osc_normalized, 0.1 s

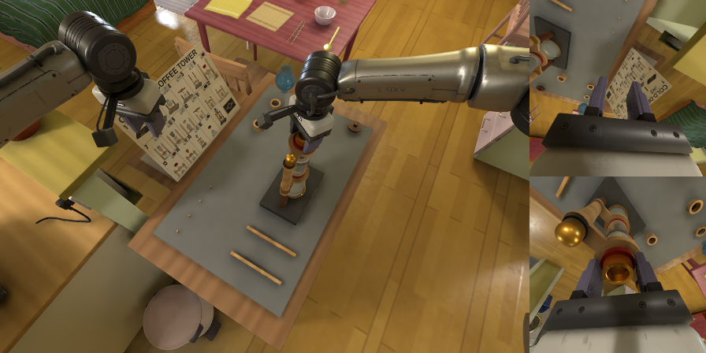R 546 -198 329, 1 1 -100, 97 22 1, 51. L 600 129 417, 0 0 -100, 49 87 0, 33. Base. Head -15 63. Camera 221 -16 838, 43 -11 -89, -25 -97 0

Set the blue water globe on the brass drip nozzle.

[0.000, 0.000, 0.034, 0.000, 0.000, 0.000, -0.09, 0.000, 0.000, 0.000, 0.000, 0.000, 0.000, 0.29, 0.000, 0.000, 0.000, 0.000, 0.000]
